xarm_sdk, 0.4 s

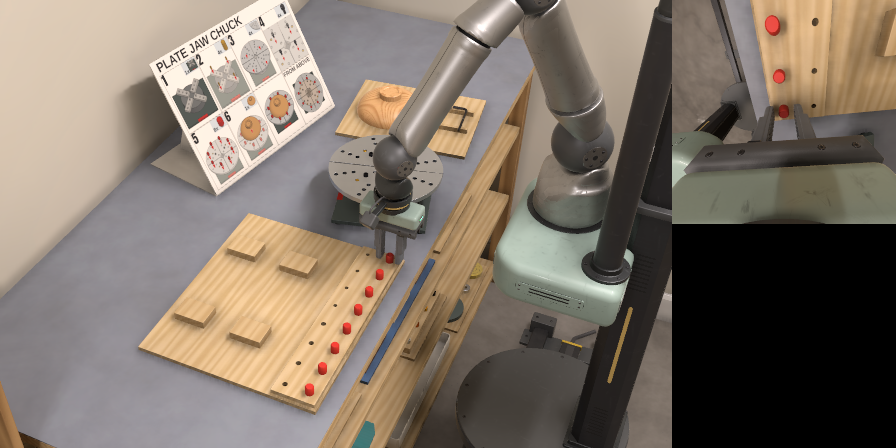R 310 291 37, 0 0 -100, 100 -1 0, 28. Base. Camera -141 1509 1205, 32 -69 -65, -91 -42 0
arm.set_servo_cartesian([309.6, 291.2, 36.8, -179.9, 0.0, 89.2])
arm.set_gripper_position(215)
base.move(0.0, 0.0, 0.0)

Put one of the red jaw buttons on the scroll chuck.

arm.set_servo_cartesian([309.7, 291.1, 36.7, -179.9, 0.0, 89.1])
arm.set_gripper_position(0)
base.move(0.0, 0.1, 0.0)
